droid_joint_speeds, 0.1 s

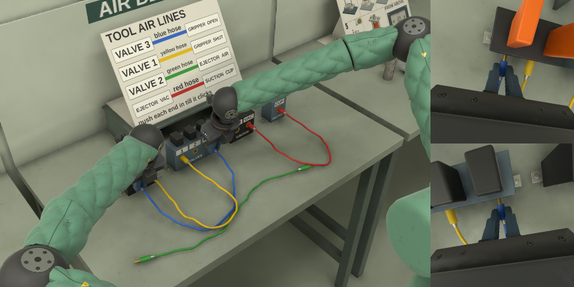R joints -57 138 49 105 92 -60 67, 832 -258 53, 30 -4 -95, -15 -99 0, 12. L joints 106 25 -108 94 -93 69 -118, 870 2 54, 31 -4 -95, -14 -99 0, 12. Torso joints 531. Base. Camera 14 598 1038, 53 -56 -63, -73 -69 -1

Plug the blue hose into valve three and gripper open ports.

[-0.03, 0.04, 0.01, -0.07, 0.03, 0.01, -0.04, 1.00, -0.02, -0.02, 0.01, -0.07, 0.01, 0.00, -0.05, 1.00, 0.000, 0.000, 0.000, 0.00]
